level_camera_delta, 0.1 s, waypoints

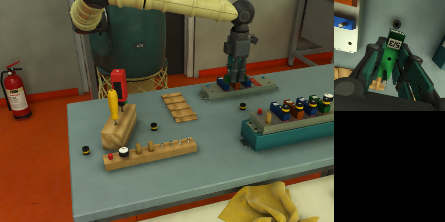R 243 532 1115, 0 100 0, 22 0 -98, 22. Base. Camera 677, -1 52 85, 100 2 0

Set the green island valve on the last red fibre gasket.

R540500560501426500480 B500500500
